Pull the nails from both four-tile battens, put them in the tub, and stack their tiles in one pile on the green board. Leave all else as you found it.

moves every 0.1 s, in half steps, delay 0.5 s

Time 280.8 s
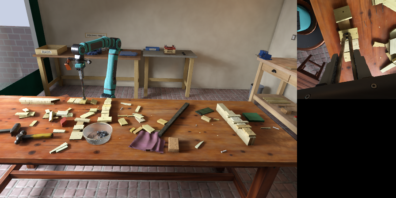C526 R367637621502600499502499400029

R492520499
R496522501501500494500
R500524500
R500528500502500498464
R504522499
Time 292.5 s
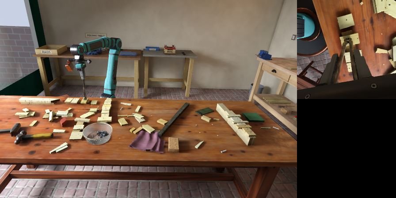C526 R371637623508600499501499400029

R565540503503500538500
R563542504503500538500
R561536502501500536500
R555530501499500536500
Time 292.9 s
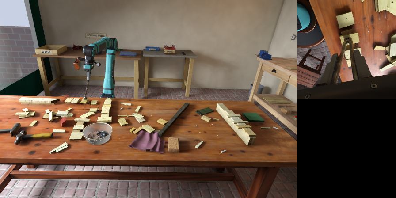C526 R382639623485599499502499400029

R549524502498500531500
R539520503499498522500
R525512503500498514500
R512502502
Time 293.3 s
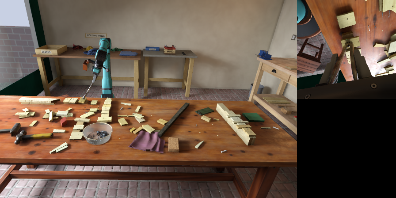C526 R392644623463593500501501400029

R498486502500500498500
R486468502499500490500
R468452502499500478500
R450442501500500470500
